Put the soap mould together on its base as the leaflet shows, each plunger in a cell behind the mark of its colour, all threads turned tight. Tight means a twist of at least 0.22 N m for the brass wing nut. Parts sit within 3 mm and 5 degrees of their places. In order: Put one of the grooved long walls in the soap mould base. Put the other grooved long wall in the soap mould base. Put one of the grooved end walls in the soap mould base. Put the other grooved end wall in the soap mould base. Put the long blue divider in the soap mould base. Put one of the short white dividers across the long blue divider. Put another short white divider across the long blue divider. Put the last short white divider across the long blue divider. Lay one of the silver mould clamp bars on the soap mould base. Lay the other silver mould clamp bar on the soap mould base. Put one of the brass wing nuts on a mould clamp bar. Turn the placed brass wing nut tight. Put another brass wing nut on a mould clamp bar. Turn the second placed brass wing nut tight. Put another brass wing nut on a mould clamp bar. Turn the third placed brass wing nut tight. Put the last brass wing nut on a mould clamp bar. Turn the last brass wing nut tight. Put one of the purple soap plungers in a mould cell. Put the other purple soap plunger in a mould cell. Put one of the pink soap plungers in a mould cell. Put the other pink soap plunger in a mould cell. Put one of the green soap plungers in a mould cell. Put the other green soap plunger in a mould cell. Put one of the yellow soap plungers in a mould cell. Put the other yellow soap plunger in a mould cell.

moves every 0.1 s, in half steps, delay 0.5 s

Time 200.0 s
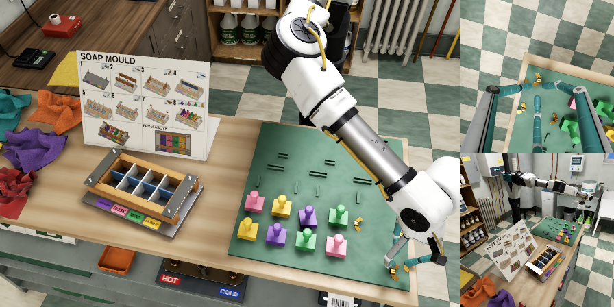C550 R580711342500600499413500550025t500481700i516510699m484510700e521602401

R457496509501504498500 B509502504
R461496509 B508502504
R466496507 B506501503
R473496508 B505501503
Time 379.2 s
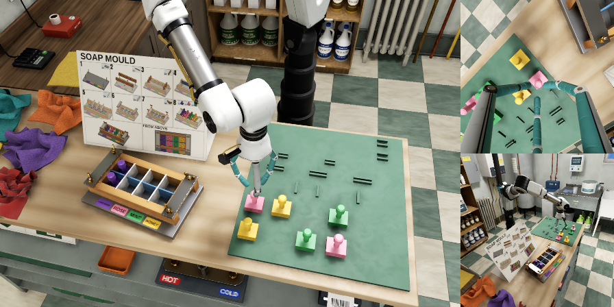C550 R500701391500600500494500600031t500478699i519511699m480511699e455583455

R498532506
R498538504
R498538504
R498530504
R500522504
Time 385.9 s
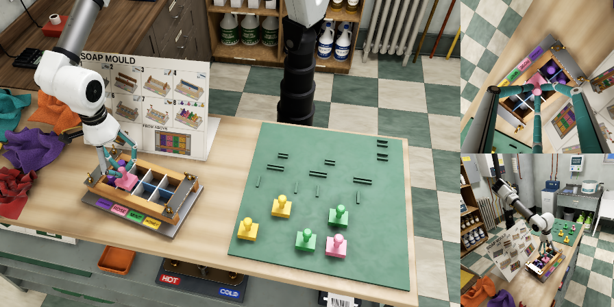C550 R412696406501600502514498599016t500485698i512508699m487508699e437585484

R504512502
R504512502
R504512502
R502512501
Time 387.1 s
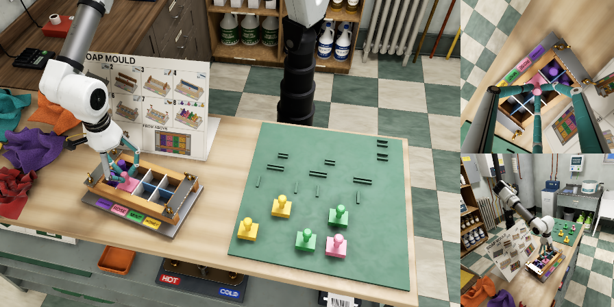C550 R412701406501600502513498599016t500485698i512508699m488508699e436588483

R501512503
R502512501
R504512502
R504512502
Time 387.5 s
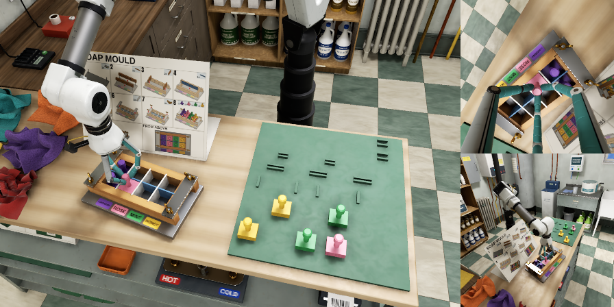C550 R412704406501600502513498599016t500485698i512508699m487508699e436589482

R503512503
R503512503t500513496m520489491
R502510501
R502508501
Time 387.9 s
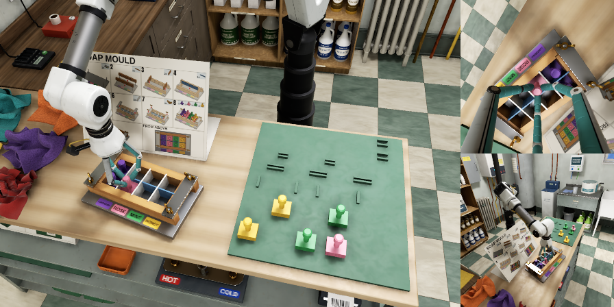C550 R412707406501600502513498599016t500485698i512508699m488508699e436590481

R504496502t500515495i480490491m523487490
Rt500516494i478489490m524486489
hold
hold
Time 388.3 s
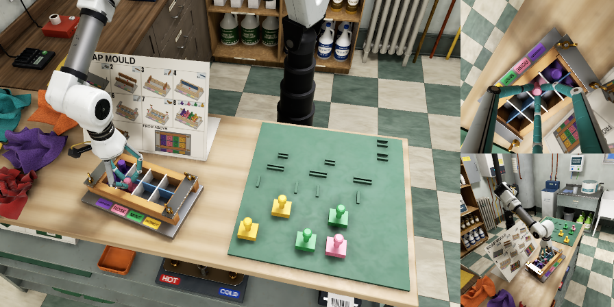C550 R412709406501600502513498599016t500485698i512508699m488508699e436591481

Rt500516495
hold
Rt500512496i484492493m518489492
Rt500504499i494497498m506496498
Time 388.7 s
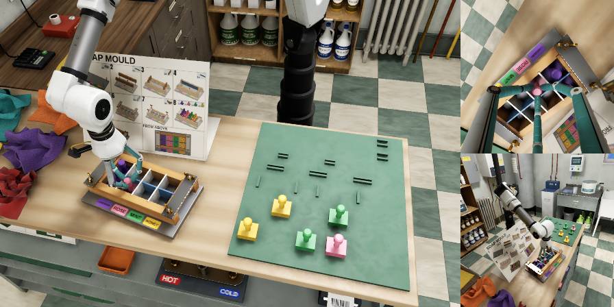C550 R412709406501600502513498599016t500486698i512508699m488508699e436591481

R502498501t500499500i501500500m499500500
Rt500499500i501500500m499501500
Rt500498500i501501500m499501500
Rt500498500i501501500m499501500
Rt500497500i503502500m497501500
Rt500499500
Rt500498500i503501500m497501500
Rt500498500i503501500
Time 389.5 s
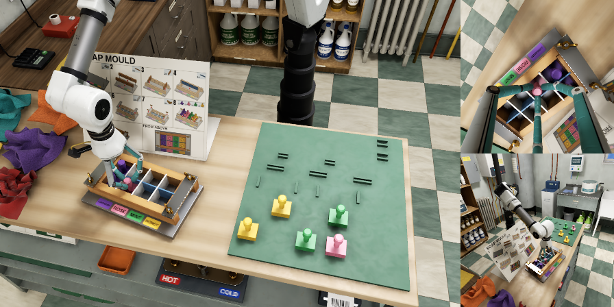C550 R412709406501600502513498599021t500483698i514509699m486510699e436591481

Rt500497501m498500500
hold
R504496502
R504494502
R504490502
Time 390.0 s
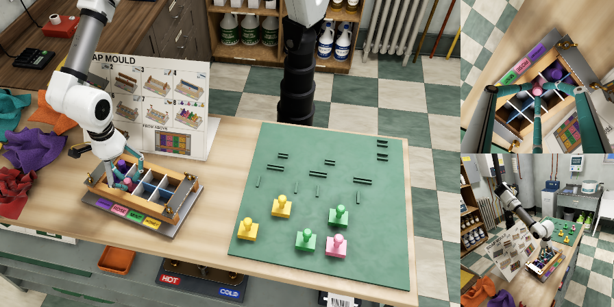C550 R412709406501600502513498599028t500480699i517511699m482511699e436591481

R504478502
R506466501
R522454494
R542450488
R574456475
R602466466
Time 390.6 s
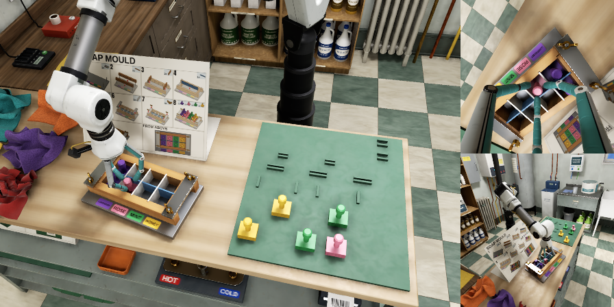C550 R412708406501600502513498599032t500478699i519512699m481511699e436591481

R630478456
R649488449
R661494446e526504439
R664498445
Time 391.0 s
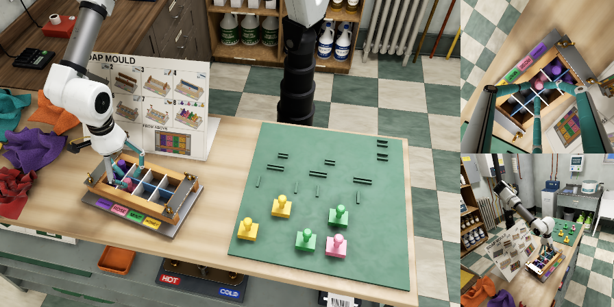C550 R414703405501600502513498599032t500478699i519512699m481511699e437587482

R664498445498500499500
R664498445
R666498444
R665498445
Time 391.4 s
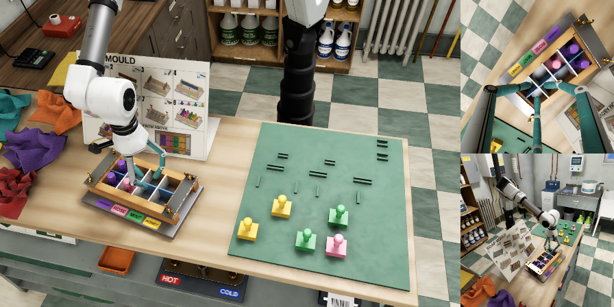C550 R432698399500600502513498599032t500478699i519512699m481511699e441583477

R665498445
R664498445e537570416
R663498447e537588414
R660498448498500499500e532626416
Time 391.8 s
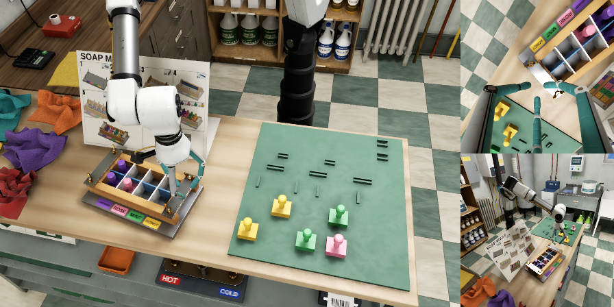C550 R458698389500600502513498599032t500478699i519512699m481511699e445583468

R642498455e525660428
R617498462
R595496467
R593496466e565700450
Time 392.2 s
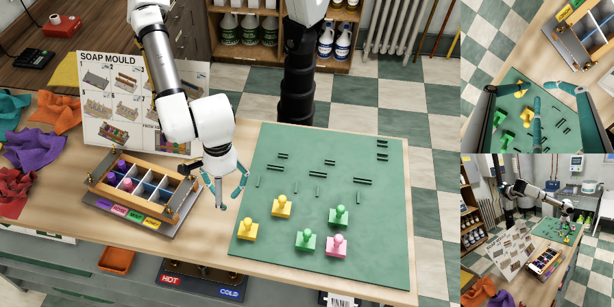C550 R484698380500600502512498599032t500478699i519512699m481511699e451589455

R606496463497504501500e596674446
R625496458
R641496457
R644498456
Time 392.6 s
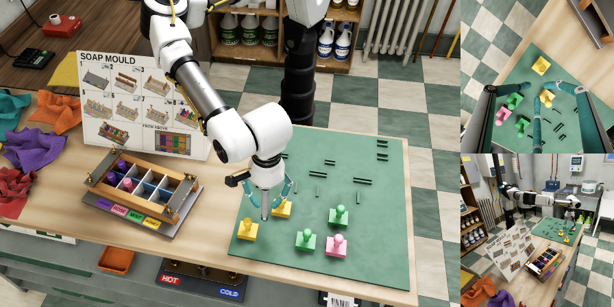C550 R508699372500600502512498599032t500478699i519512699m481511699e456611443

R629502460
R603506469497498501500
R570508480
R540510489
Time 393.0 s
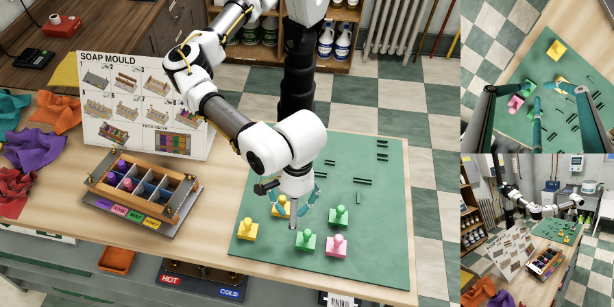C550 R523699365501600501514498599032t500478699i519512699m481511699e468640434

hold
hold
hold
hold
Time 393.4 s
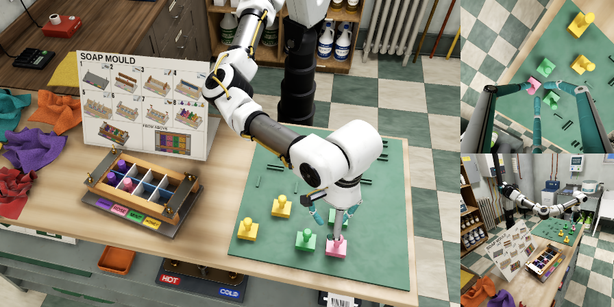C550 R544700358500600502513498599032t500478699i519512699m481511699e489648426

hold
hold
hold
R498496506
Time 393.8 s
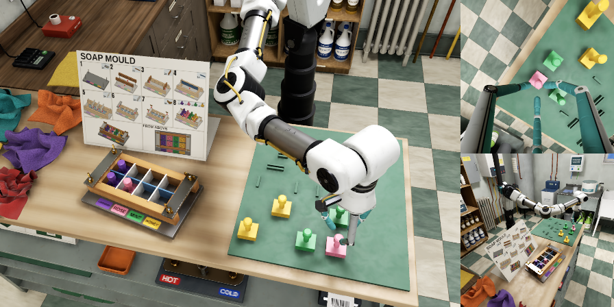C550 R549702356500600501513499599032t500478699i519512699m481511699e494649424

hold
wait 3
R500502504
R499510506
R499522506
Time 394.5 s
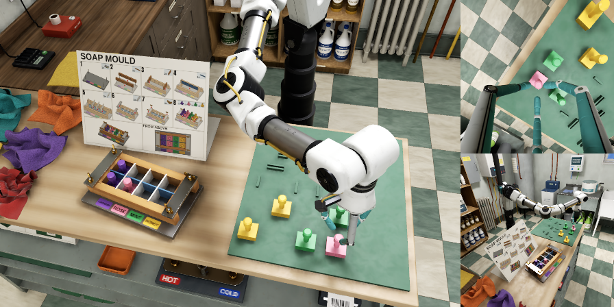C550 R549702356500600501513499599032t500478699i519512699m481511699e493649424

R499530508
R499536506
R499534506
R500528504
R498520504
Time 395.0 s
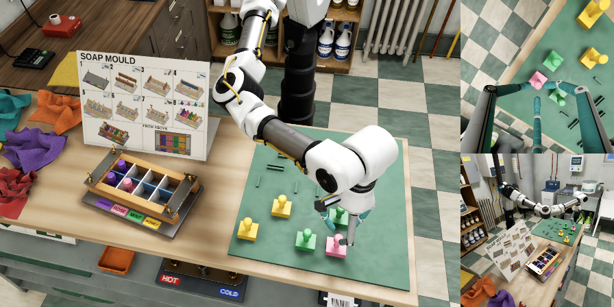C550 R548703357500600501513499599032t500478699i519512699m481511699e493649425

hold
R500504504
R500500504
hold
